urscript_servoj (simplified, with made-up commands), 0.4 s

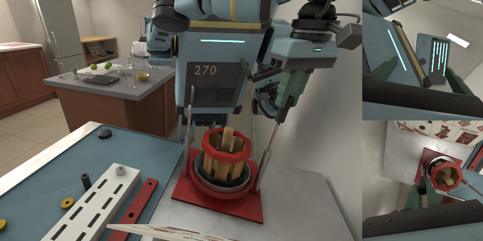R joints 123 -4 -98 54 112 -95 47, 516 41 1191, 0 0 -100, 18 -98 0, 18. L joints -2 12 -10 140 -32 62 -137, 193 113 1234, -18 -58 79, 57 59 56, 110. Torso joints 501. Base. Camera 850 -213 1337, -86 7 -50, 7 100 3
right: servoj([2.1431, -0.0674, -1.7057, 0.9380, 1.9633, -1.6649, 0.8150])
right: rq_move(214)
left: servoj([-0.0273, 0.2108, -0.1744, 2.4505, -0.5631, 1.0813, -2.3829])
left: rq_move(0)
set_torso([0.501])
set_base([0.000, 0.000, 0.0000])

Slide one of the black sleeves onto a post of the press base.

right: servoj([2.0529, -0.0342, -1.7286, 1.0394, 1.8971, -1.5735, 0.8677])
right: rq_move(232)
left: servoj([-0.0278, 0.2108, -0.1741, 2.4515, -0.5630, 1.0814, -2.3830])
set_base([0.000, 0.000, -0.0003])
